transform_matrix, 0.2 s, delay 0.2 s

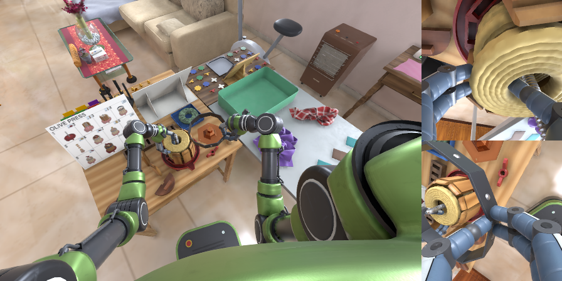R 488 -203 1102, 30 23 -92, -60 -71 -37, 0, tips 0 -7 145, 12 7 146, -12 7 146. L 594 63 941, -18 -27 -95, 69 -72 7, 37, tips 0 26 144, 12 -27 146, -12 -29 146. Base. Camera 100 -19 1757, 49 -14 -86, -28 -96 0
right matrix: 0.743 -0.598 0.301 0.488 -0.666 -0.709 0.233 -0.203 0.074 -0.373 -0.925 1.102; gripper: 0.000; thumb: 0.000 -0.007 0.145; index: 0.012 0.007 0.146; middle: -0.012 0.007 0.146
left matrix: 0.699 0.692 -0.180 0.594 0.643 -0.718 -0.266 0.063 -0.314 0.070 -0.947 0.941; gripper: 0.037; thumb: 0.000 0.026 0.144; index: 0.012 -0.027 0.146; middle: -0.012 -0.029 0.146
base: 0.000 0.000 0.000

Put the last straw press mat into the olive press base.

right matrix: 0.742 -0.596 0.307 0.488 -0.666 -0.706 0.240 -0.203 0.074 -0.383 -0.921 1.104; thumb: 0.000 0.016 0.131; index: 0.012 -0.010 0.137; middle: -0.012 -0.010 0.137
left matrix: 0.700 0.692 -0.174 0.593 0.643 -0.718 -0.268 0.063 -0.310 0.076 -0.948 0.908; gripper: 0.022; thumb: 0.000 0.004 0.136; index: 0.012 -0.009 0.140; middle: -0.012 -0.006 0.139
